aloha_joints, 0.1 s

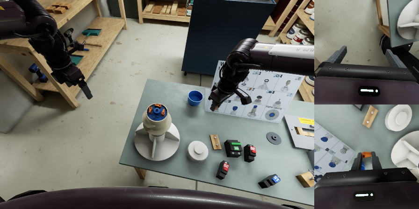R joints 106 40 -126 91 -64 11 -77, 520 -244 918, 0 0 -100, -62 79 0, 25. L joints 129 50 -139 96 -71 22 99, 502 339 1022, 0 0 -100, -50 -87 0, 110. Torso joints 762. Base. Camera 129 4 1463, 58 3 -81, 5 -100 0
[2.260, 0.877, -2.418, 1.681, -1.237, 0.382, 1.736, 1.00, 1.854, 0.692, -2.196, 1.596, -1.124, 0.200, -1.352, 0.22, 0.762, 0.000, 0.000, 0.000]

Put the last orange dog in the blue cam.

[2.260, 0.878, -2.418, 1.682, -1.236, 0.381, 1.735, 1.00, 1.880, 0.635, -2.152, 1.629, -1.162, 0.221, -1.584, 0.00, 0.763, 0.000, 0.000, 0.000]
